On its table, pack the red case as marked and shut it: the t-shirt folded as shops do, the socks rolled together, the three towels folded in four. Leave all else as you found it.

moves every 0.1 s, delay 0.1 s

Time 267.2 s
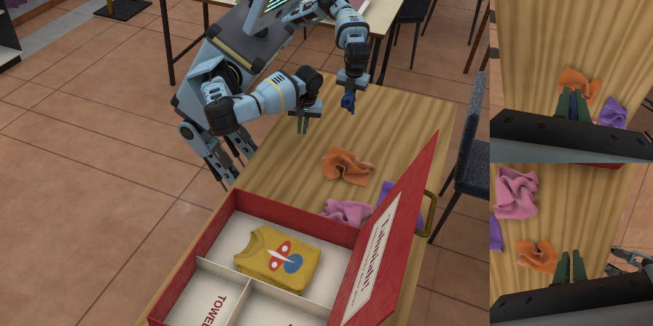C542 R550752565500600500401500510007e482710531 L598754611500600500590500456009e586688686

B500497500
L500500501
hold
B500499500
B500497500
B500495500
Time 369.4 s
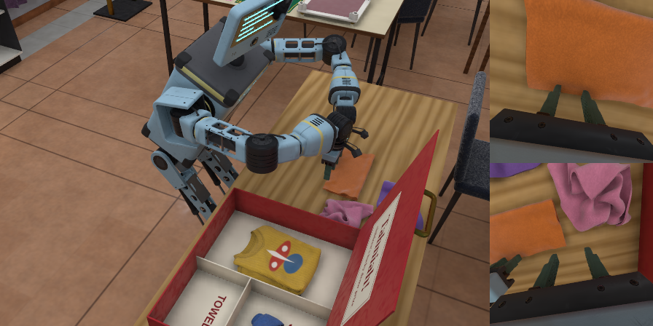C542 R576785547500600500456500410050e511723503 L592810593500600500456500410039e588727665

hold
hold
L500501500
hold
L500502500
L500502500
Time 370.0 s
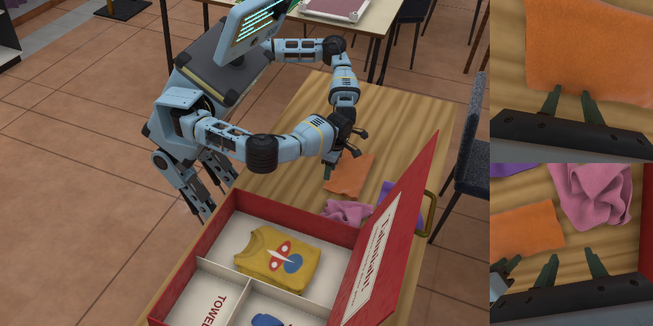C542 R576785547500600500456500410050e511723503 L592810593500600500456500410039e588727664

L500503500
L500503500
L500503500
hold
hold
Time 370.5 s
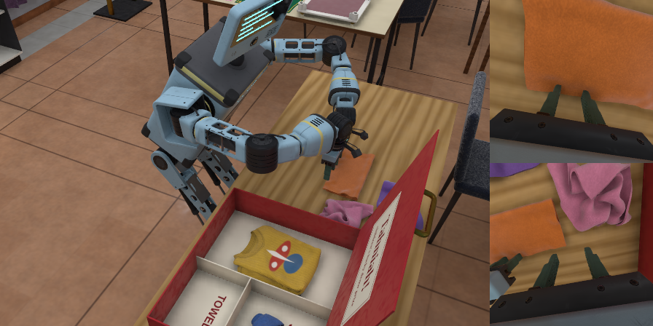C542 R575785547500600500456500410050e511723503 L592811593500600500457500410039e588728664

hold
L499502500500500500495
hold
L500502500
hold
L500502500500500500494
hold
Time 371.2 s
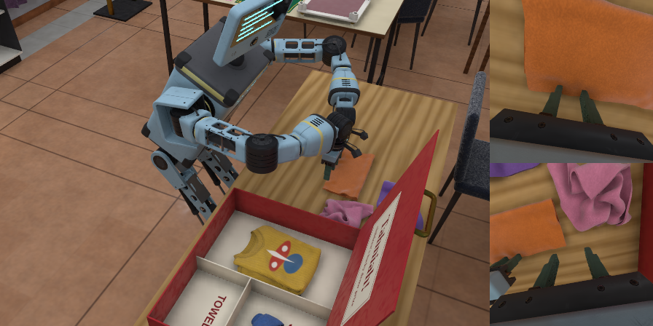C542 R575785547500600500456500410050e511723503 L592811593500600500457500410034e588728664

hold
hold
L500502501500500500495
hold
L500502501500500500497
hold
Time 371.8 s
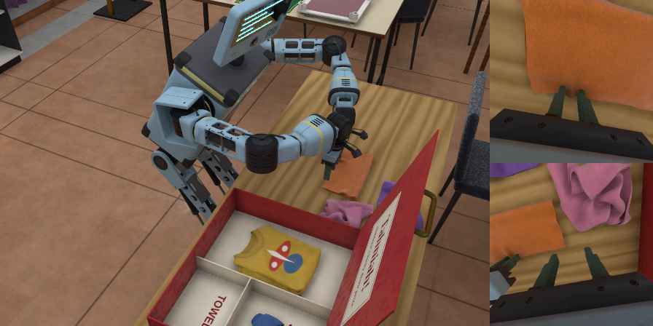C542 R575785547500600500456500410050e511723503 L592811593500600500457500410024e588728664

L500502500500500501496
hold
hold
hold
L500503500500500500495
